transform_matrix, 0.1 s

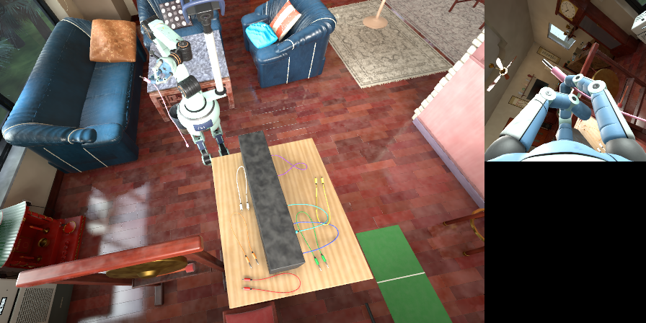R 308 -137 637, 68 -73 6, 3 -5 -100, 13, tips 0 28 99, 6 4 146, -7 4 146. Base. Camera 1241 42 1254, -51 9 -86, 32 94 -9
matrix: -0.733 0.033 0.679 0.308 -0.680 -0.046 -0.732 -0.137 0.007 -0.998 0.056 0.637; gripper: 0.013; thumb: 0.000 0.028 0.099; index: 0.006 0.004 0.146; middle: -0.007 0.004 0.146
base: 0.000 0.000 0.000

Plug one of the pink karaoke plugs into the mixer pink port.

matrix: -0.734 0.032 0.679 0.309 -0.679 -0.046 -0.732 -0.137 0.008 -0.998 0.056 0.637; gripper: 0.018; thumb: 0.000 0.028 0.100; index: -0.011 0.002 0.136; middle: 0.011 0.002 0.136
base: -0.003 0.023 -0.016
